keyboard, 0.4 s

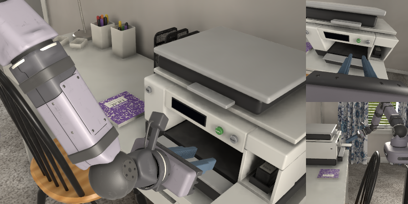R 104 463 514, 59 47 65, 72 4 -69, 39. Camera 604, 0 53 85, 100 0 0

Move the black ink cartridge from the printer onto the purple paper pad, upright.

> d66 f12 s41 i5 e4 l8
